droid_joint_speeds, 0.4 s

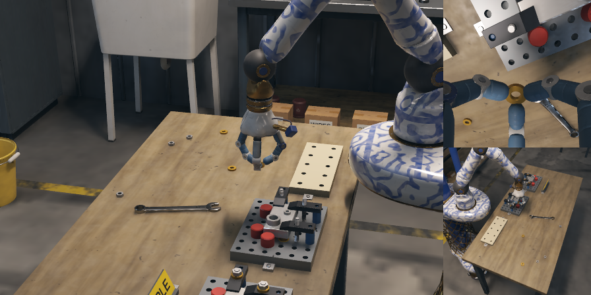R joints -33 27 -5 114 3 38 -10, 425 203 132, 1 0 -100, 80 60 0, 18, tips 0 -18 132, 14 8 132, -14 7 132. Torso joints 590. Base. Camera 62 1723 944, 26 -86 -44, -96 -28 -2

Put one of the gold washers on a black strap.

[-0.46, -0.24, 0.14, 0.49, -0.13, -0.24, 0.33, 0.98, 0.000, 0.000, 0.000, 0.000, 0.000, 0.000, 0.000, 0.000, 0.000, 0.000, 0.000, 0.000, 0.000]
